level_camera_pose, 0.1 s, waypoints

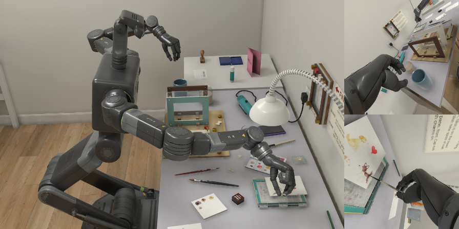R 338 1033 1102, -6 72 -69, 99 -7 -16, 3, tips 15 36 125, 24 53 125, 6 55 125, -10 40 64, -21 39 58. L -44 900 2014, 21 96 -20, -70 29 65, 22, tips 15 -28 124, 24 -65 125, 6 -65 125, -10 -41 66, -21 -39 60. Base. Camera 1117, -3 53 85, 100 5 0
R584758526494572431599493484003t500500500i500500500m500500500r500500500l500500500 L489725754521596480430529565022t500500500i500500500m500500500r500500500l500500500 B500500500

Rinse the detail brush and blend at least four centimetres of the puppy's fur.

R584757526494572431599493484001t500502499i500499501l501500501 L489725754521596480430529566022r500501500l499500500 B499500500
